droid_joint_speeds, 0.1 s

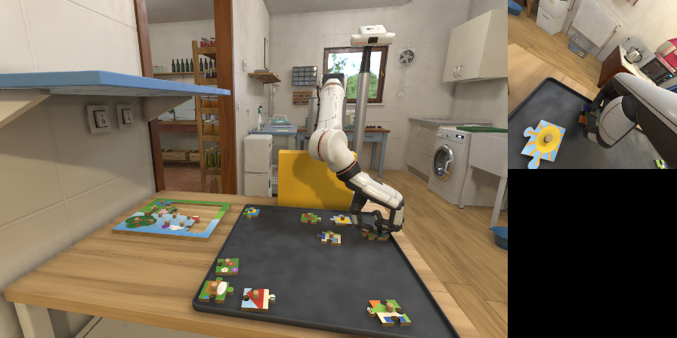R joints 6 26 94 21 82 -135, 615 90 13, 1 6 -100, 8 100 6, 1, tips 24 48 155, 26 78 157, 9 61 105, -14 57 94, -30 56 84. Torso joints 360. Base. Camera 1303 -128 377, -95 -18 -26, -19 98 -1

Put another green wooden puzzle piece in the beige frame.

[0.00, -0.02, 0.01, -0.01, 0.01, 0.00, 1.00, 0.004, 0.032, -0.015, 0.005, -0.024, -0.015, 0.001, -0.001, -0.027, 0.000, 0.000, -0.019, 0.003, 0.000, -0.021, 0.000, 0.000, 0.000, 0.00]
